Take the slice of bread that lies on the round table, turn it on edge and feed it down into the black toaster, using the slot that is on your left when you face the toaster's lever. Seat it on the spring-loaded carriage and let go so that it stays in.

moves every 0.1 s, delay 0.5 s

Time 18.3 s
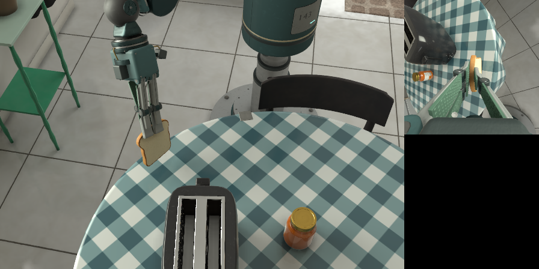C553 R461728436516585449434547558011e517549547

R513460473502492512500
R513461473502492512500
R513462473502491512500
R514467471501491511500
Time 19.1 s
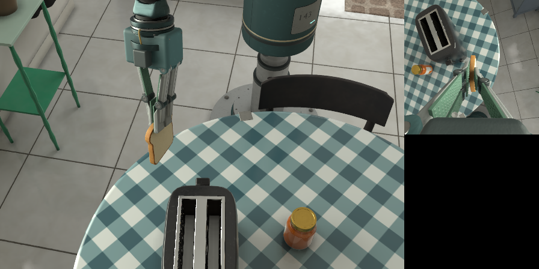C553 R471696417499593462411516543011e540537554

R520500459501493501500
R520503459501493500500
R520504458501493499500
R520505459501493499500
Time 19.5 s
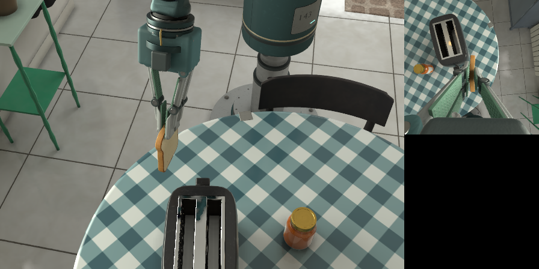C553 R478683401491594466404502529011e546537553

R521504459502493499500
R519504462501494499500
R516504466501494499500
R513503472500495499500
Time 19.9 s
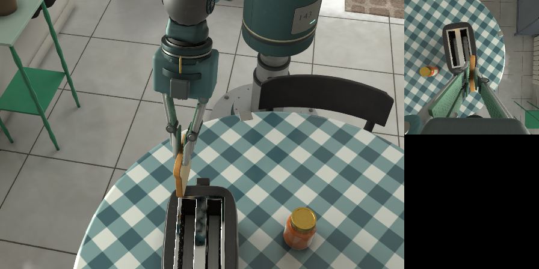C553 R487683383493595470402499519011e546542541

R511502478500496499500
R508501486
R504501491499499500500
hold
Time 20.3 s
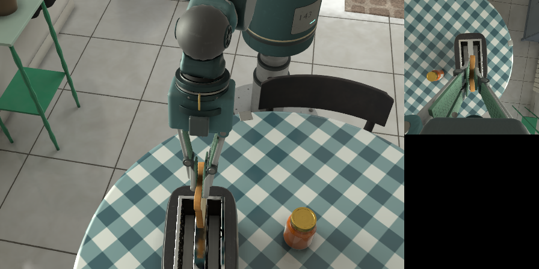C553 R496685366497596473400499509011e546550528

R501500499
R500500500
hold
hold
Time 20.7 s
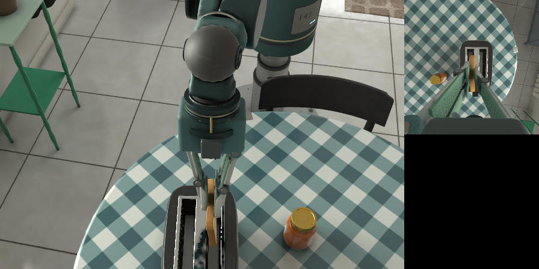C553 R500686357499597475400500504011e546556520

hold
R500502500
R501505500
R501509500
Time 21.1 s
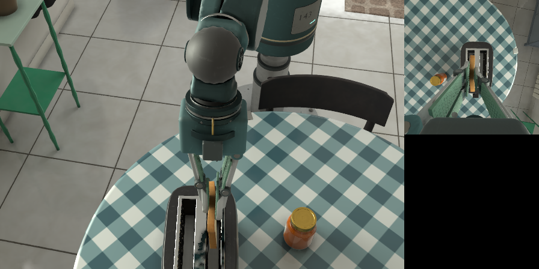C553 R501686357499597474400500504011e546556519

R501512500
R501515500
R501518500
R501519500
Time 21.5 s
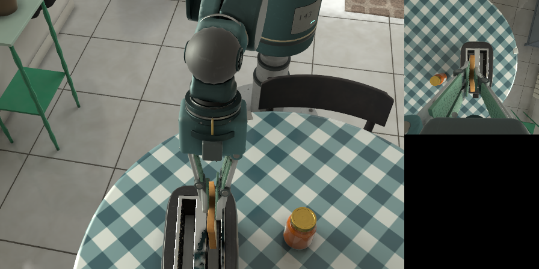C553 R501686357499597474400500504011e546556519

R501520500
R500521500
R500521500
R500519500
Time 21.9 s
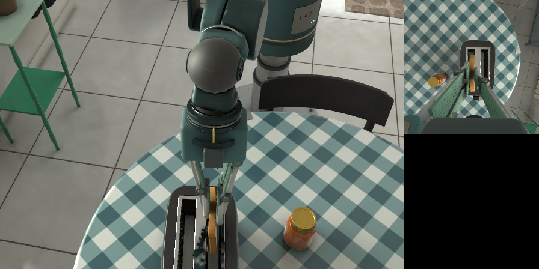C553 R501692357499596474400500504011e546557518

R500515500
R500512500
R500509500
R500505500
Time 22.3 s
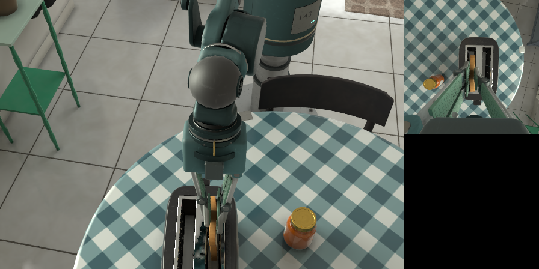C553 R501700357499596473400500504011e545560515

R500503500
hold
hold
hold
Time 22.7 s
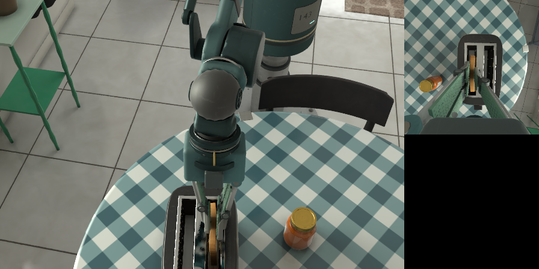C553 R502708357499596474400500504011e544563512

R500500500500500500531
hold
hold
hold
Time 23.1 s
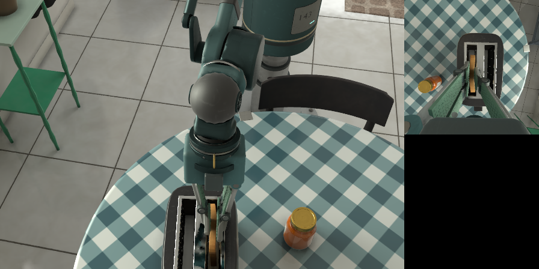C553 R502709357499596474400500504011e544563511

hold
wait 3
R500499500500500500526
R500496500
R500491501
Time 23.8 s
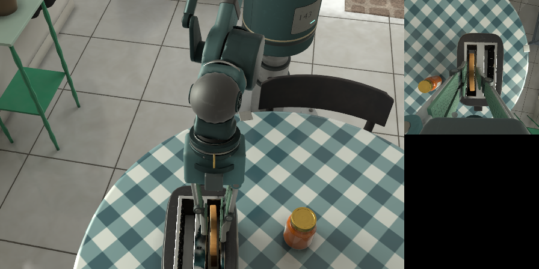C553 R502709357499596474400500504036e544563511

R500483502
R501475505499500500500
R504469511498500500500
R506465519496500501500
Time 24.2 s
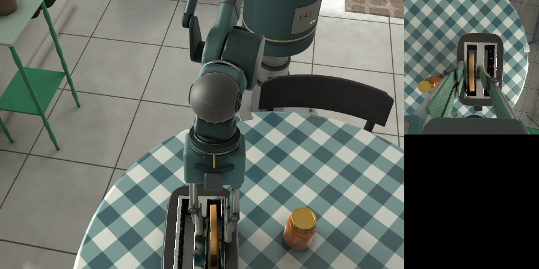C553 R502709357499596474400500504055e544563511

R508463527494500502500
R509464532493500502500
R509468531493500502500
R508473527495500502500
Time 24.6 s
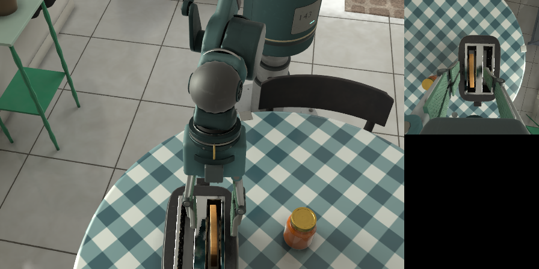C553 R502702358499596474400500504068e545560515

R506481519497500501500
R503489511498500500500
R501496505
hold
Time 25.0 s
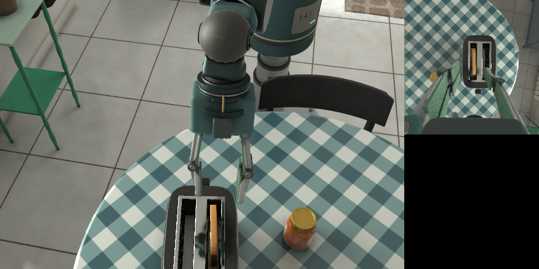C553 R505686369497594466400498504068e550547532

hold
hold
hold
hold
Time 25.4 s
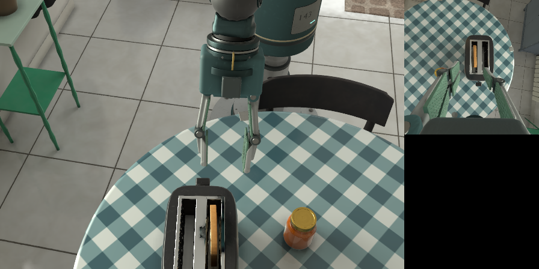C553 R508677378495591460400496504068e554539545

hold
hold
hold
hold
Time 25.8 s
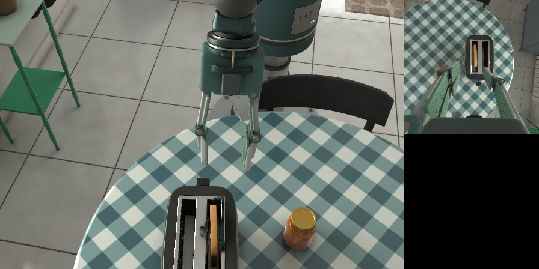C553 R508677378495591460400497504068e554538545

hold
hold
hold
hold
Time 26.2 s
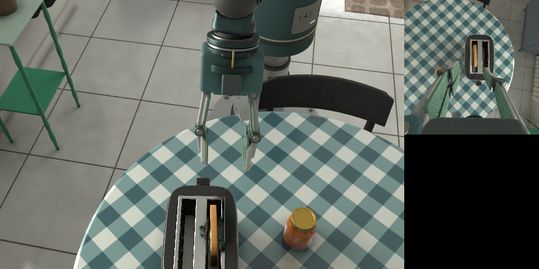C553 R508677378495592460400497504068e554538545

hold
hold
hold
hold
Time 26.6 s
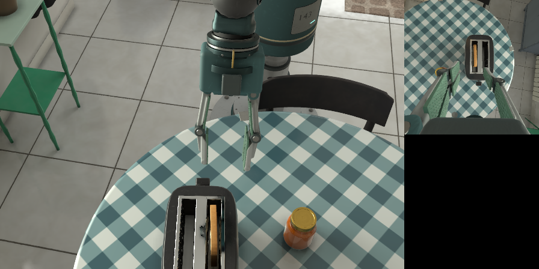C553 R508677378495592460400497504068e554538545

done
